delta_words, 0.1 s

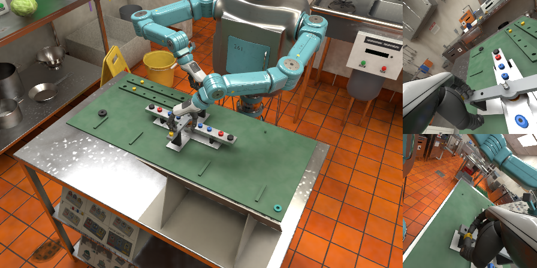R 0 866 1135, 0 100 0, 71 0 -70, 3, tips 18 33 106, 19 58 108, 7 45 63. L -54 870 930, -1 100 0, 100 1 1, 48, tips 15 -15 124, 21 -78 125, 5 -79 125. Base. Camera 978, 1 70 72, 100 -1 0

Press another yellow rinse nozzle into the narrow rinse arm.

R right 20 up 2 near 15 ccw 1 close 3t500506497i501492495m500500500 L right 1 down 2 tipaway 0 open 1t500501500i499500500m499500500 B500500500
